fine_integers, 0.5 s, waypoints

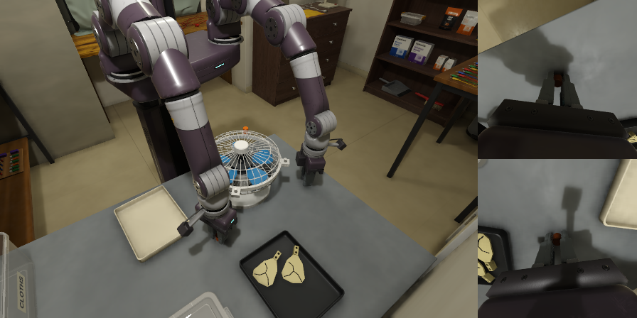R 480 -258 16, 0 0 -100, -98 -17 0, 17. L 537 82 14, -1 0 -100, 74 -67 -1, 17. Base. Camera 783 -473 632, -52 52 -68, 71 70 -2
48045,-25770,1574,24059,-20197,-95,1694,53693,8206,1402,-28702,-12665,154,1696,0,0,0

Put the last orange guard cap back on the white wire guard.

48025,-25506,5066,24002,-20192,-61,93,53511,7729,4817,-28653,-12686,109,0,-5,5,0
